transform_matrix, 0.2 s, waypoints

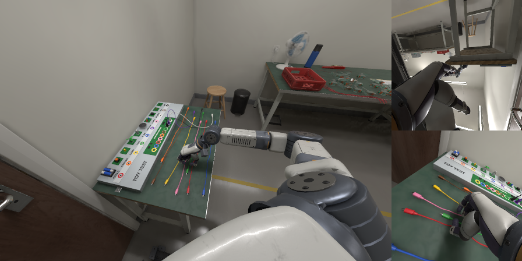R 449 -181 779, -18 16 -97, 68 74 0, 10, tips 17 29 107, 17 65 108, 6 44 74, -10 40 66, -21 39 59. L 92 277 676, 68 -20 70, -24 85 47, 96, tips 15 12 123, 21 -106 124, 4 -106 125, -13 -107 122, -28 -104 102. Base. Head -30 44. Camera 121 -40 1375, 62 -35 -70, -50 -87 0
right matrix: -0.713 0.676 -0.183 0.449 0.656 0.736 0.164 -0.181 0.246 -0.003 -0.969 0.779; gripper: 0.010; thumb: 0.017 0.029 0.107; index: 0.017 0.065 0.108; middle: 0.006 0.044 0.074; ring: -0.010 0.040 0.066; little: -0.021 0.039 0.059
left matrix: 0.689 -0.238 0.684 0.092 0.490 0.849 -0.198 0.277 -0.534 0.472 0.702 0.676; gripper: 0.096; thumb: 0.015 0.012 0.123; index: 0.021 -0.106 0.124; middle: 0.004 -0.106 0.125; ring: -0.013 -0.107 0.122; little: -0.028 -0.104 0.102
base: 0.000 0.000 0.000
head: -0.519 0.776

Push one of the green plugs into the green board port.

right matrix: -0.675 0.676 -0.295 0.436 0.618 0.736 0.275 -0.169 0.404 0.003 -0.915 0.755; ring: -0.010 0.041 0.066
left matrix: 0.689 -0.238 0.684 0.092 0.490 0.849 -0.198 0.278 -0.534 0.472 0.702 0.676
head: -0.517 0.776
